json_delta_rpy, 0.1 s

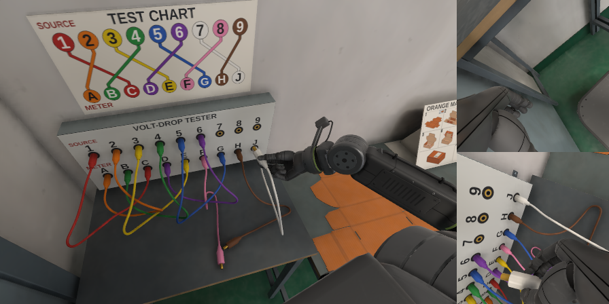R 421 -278 1144, 58 81 -7, 23 -25 -94, 12, tips 11 28 104, 20 53 105, 5 52 105, -8 36 47, -19 35 42. L 123 222 793, -34 7 -94, -94 4 34, 81, tips 13 10 103, 18 -89 104, 3 -90 105, -11 -90 102, -24 -88 86. Base. Head -26 47. Camera 122 -37 1574, 61 -30 -73, -43 -90 0

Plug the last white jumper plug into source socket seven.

{"right": {"position": {"x": 18.2, "y": 8.2, "z": -14.2}, "rotation": {"roll": 4.0, "pitch": 3.2, "yaw": -3.1}, "grip": 0.00}, "left": {"position": {"x": 0.3, "y": 0.0, "z": 0.0}}}
